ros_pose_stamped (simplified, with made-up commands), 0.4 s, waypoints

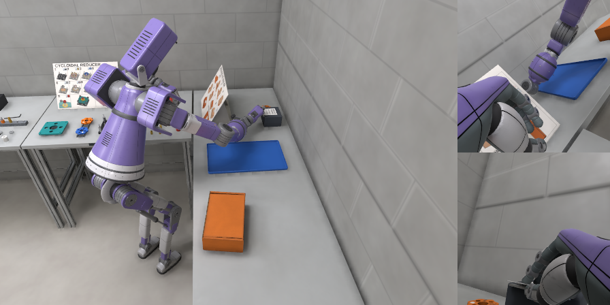R 759 -261 82, 85 18 -49, 52 -40 76, 0, tips 15 42 123, 24 52 125, 6 59 125, -10 43 55. L 391 104 172, 9 -33 -94, -25 91 -34, 15, tips 15 -32 124, 23 -62 125, 6 -63 126, -10 -40 66. Base. Camera -703 -1116 1093, 63 47 -62, 60 -80 0
right_pose: {position: {x: 0.7591, y: -0.2613, z: 0.0824}, orientation: {x: 0.697, y: 0.508, z: 0.461, w: 0.208}}
right_gripper: {position: 0.0000}
right_thumb: {thumb_x: 0.0147, thumb_y: 0.0417, thumb_z: 0.1231}
right_index: {index_x: 0.0237, index_y: 0.0520, index_z: 0.1251}
right_middle: {middle_x: 0.0060, middle_y: 0.0592, middle_z: 0.1246}
right_ring: {ring_x: -0.0100, ring_y: 0.0426, ring_z: 0.0554}
left_pose: {position: {x: 0.3913, y: 0.1043, z: 0.1721}, orientation: {x: -0.133, y: 0.976, z: -0.172, w: 0.021}}
left_gripper: {position: 0.0153}
left_thumb: {thumb_x: 0.0153, thumb_y: -0.0318, thumb_z: 0.1242}
left_index: {index_x: 0.0234, index_y: -0.0617, index_z: 0.1250}
left_middle: {middle_x: 0.0064, middle_y: -0.0625, middle_z: 0.1256}
left_ring: {ring_x: -0.0099, ring_y: -0.0403, ring_z: 0.0659}
base: {forward: 0.0000, left: 0.0000, turn_left: 0.000}

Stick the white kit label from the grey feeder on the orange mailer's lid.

right_pose: {position: {x: 0.7548, y: -0.2629, z: 0.1035}, orientation: {x: 0.699, y: 0.509, z: 0.459, w: 0.207}}
right_gripper: {position: 0.0004}
right_thumb: {thumb_x: 0.0166, thumb_y: 0.0535, thumb_z: 0.1184}
right_index: {index_x: 0.0207, index_y: 0.0421, index_z: 0.1212}
right_middle: {middle_x: 0.0057, middle_y: 0.0540, middle_z: 0.1226}
right_ring: {ring_x: -0.0099, ring_y: 0.0420, ring_z: 0.0558}
left_pose: {position: {x: 0.3915, y: 0.1042, z: 0.1722}, orientation: {x: -0.133, y: 0.976, z: -0.172, w: 0.021}}
left_gripper: {position: 0.0151}
left_thumb: {thumb_x: 0.0155, thumb_y: -0.0316, thumb_z: 0.1243}
left_index: {index_x: 0.0234, index_y: -0.0618, index_z: 0.1250}
left_middle: {middle_x: 0.0063, middle_y: -0.0619, middle_z: 0.1259}
left_ring: {ring_x: -0.0099, ring_y: -0.0403, ring_z: 0.0660}
base: {forward: -0.0001, left: -0.0001, turn_left: 0.000}
